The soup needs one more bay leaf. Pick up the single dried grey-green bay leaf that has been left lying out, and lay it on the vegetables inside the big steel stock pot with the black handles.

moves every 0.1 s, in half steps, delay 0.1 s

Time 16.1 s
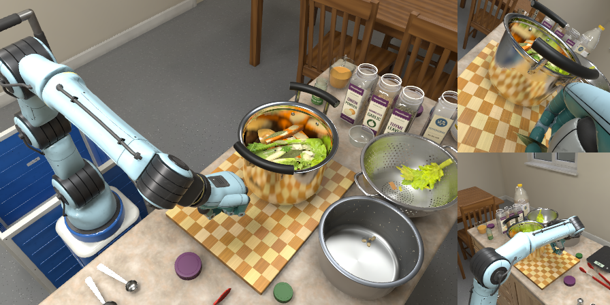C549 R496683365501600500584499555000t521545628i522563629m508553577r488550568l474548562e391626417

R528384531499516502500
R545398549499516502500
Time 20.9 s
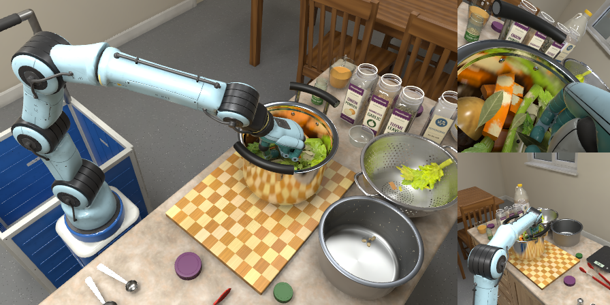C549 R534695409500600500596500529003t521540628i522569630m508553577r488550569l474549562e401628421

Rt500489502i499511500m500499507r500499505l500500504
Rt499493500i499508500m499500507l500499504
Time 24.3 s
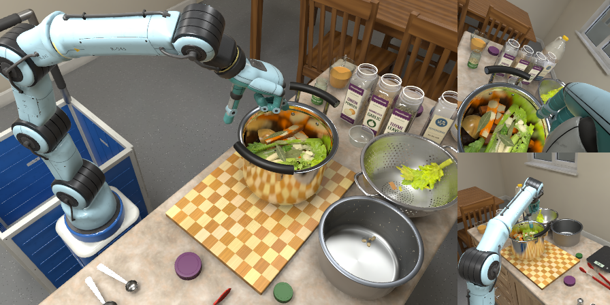C549 R517650404500600500596500529082t517488647i518622648m507552588r488548578l475546571e390624423

hold
hold
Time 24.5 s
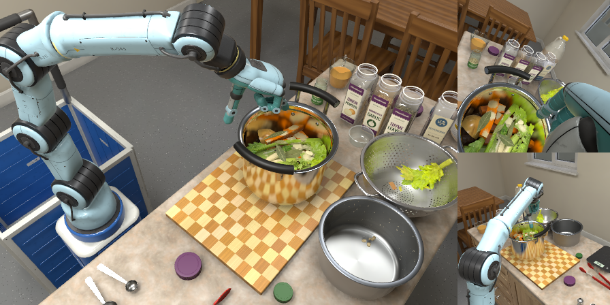C549 R517650404500600500596500529082t517488647i518622648m507552588r488548578l475546571e390624423

hold
hold
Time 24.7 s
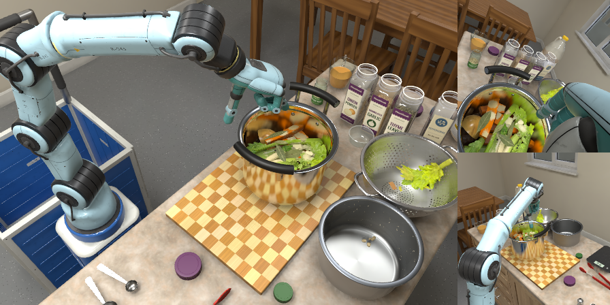C549 R517650404500600500596500529082t517488647i518622648m507552588r488548578l475546571e390624423

hold
hold
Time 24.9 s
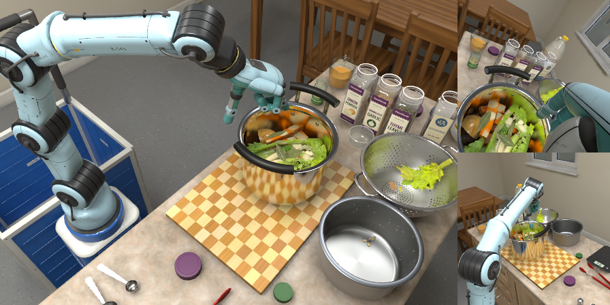C549 R517650404500600500596500529082t517488647i518622648m507552588r488548578l475546571e390624423

hold
hold
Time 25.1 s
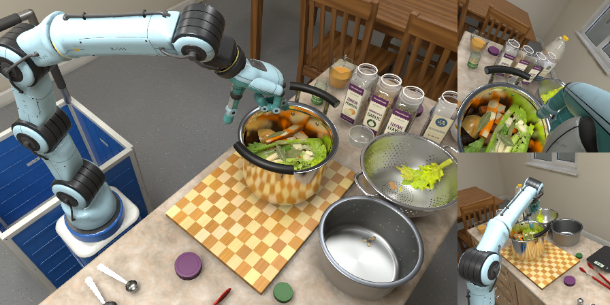C549 R517650404500600500596500529082t517488647i518622648m507552588r488548578l475546571e390624423

done
